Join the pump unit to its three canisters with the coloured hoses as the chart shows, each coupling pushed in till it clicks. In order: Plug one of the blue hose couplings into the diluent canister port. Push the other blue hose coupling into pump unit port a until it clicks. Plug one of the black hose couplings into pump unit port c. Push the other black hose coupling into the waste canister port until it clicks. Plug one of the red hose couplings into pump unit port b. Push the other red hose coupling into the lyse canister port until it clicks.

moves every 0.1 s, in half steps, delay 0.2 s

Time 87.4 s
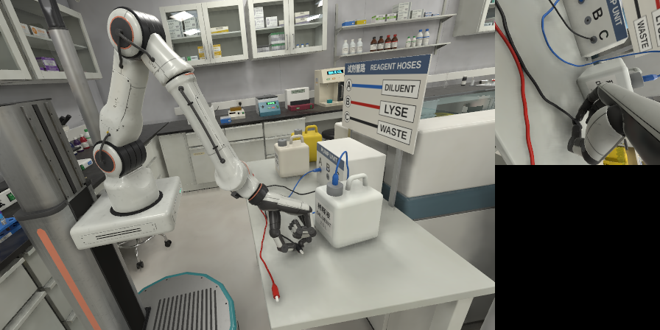C522 R526618375519587454593500537001t525549654i526582656m509562597r486557587l470556579e437470404

hold
hold
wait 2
R499498502
hold
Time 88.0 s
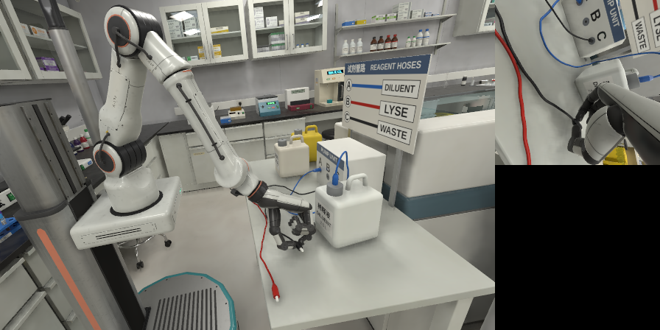C522 R526617375519587454593500537002t524549654i526582657m509563596r486558586l470557577e436470404

hold
hold
R502482501505504497500t501505498i501495498
R504462501509508497500t501507498i501493497m500500497r500501497l500501498
R503440505512514493500t501508497i501493496m500500496r500501496l500501497
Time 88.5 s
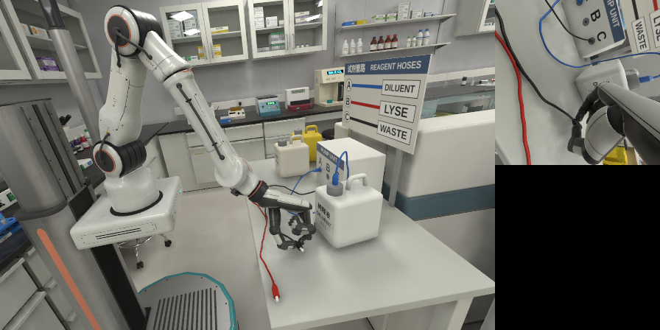C522 R527616375519587455593499536001t524549654i526581657m509563596r486558586l470557577e436469404

R500424508515520492500t501507497i501494497m500500496
R495414515517526493500t501508497i501493497m500501496r500501497l500501497
R491412522517530493500t501509496i502491496r500501497
R489432522514526494500t501511495i502490495m500501498r500502498
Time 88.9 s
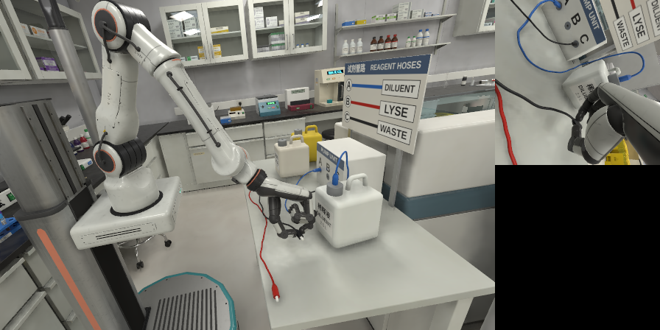C522 R527603377518590461597491525001t525550655i526581657m509563592r486559582l469558575e423463409

R490452520509520497500t501512494i502489494
R491466516507518498500t502514494i502487493m500500499r499501499
R491468516507516498500t502515493i502486492
R492470514507514498500i503486492
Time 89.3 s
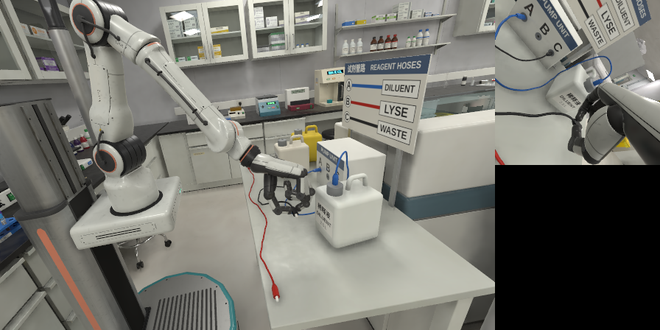C522 R524589382516593467599485504001t524550655i526581657m509564590r486561580l469559573e411460413

R491474516505514497500
R490476518505514497500
R489474517507516498500
R487472521509518498500
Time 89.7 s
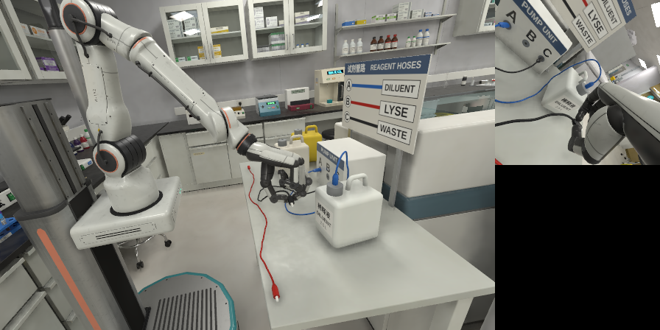C522 R523583386515594470598482492001t524550655i526581657m509564589r485561580l469559573e404458416

R486468525509520498500
R483466530509522497500
R477460543512528495500
R469454553516532496500
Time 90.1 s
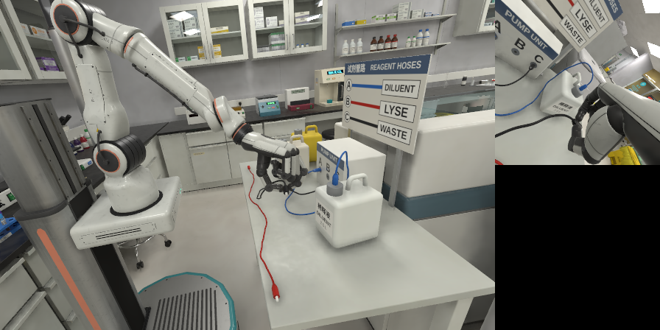C522 R519576392513596475595481476001t524550655i526581657m509564589r485561580l469559573e396458417

R467454563518534495500
R465458569521536494500
R464462573521536494500
R464466579523534494500
